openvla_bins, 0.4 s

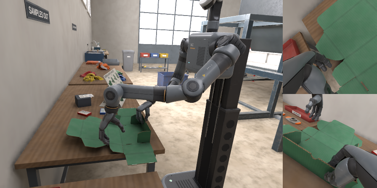R 12 180 1147, 1 100 4, -95 2 -32, 0, tips 17 39 123, 24 53 125, 6 52 123, -13 50 121. L -132 202 879, 45 81 38, 86 -51 5, 72, tips 17 -2 123, 28 -90 125, 6 -91 124, -16 -91 121. Base. Camera 563, 4 -95 -30

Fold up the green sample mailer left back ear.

128 131 129 128 128 128 0 128 128 128 128 128 128 128 128 128 128 128 128 122 153 135 128 131 129 191 128 128 128 128 128 128 128 128 128 128 128 128 128 128 128
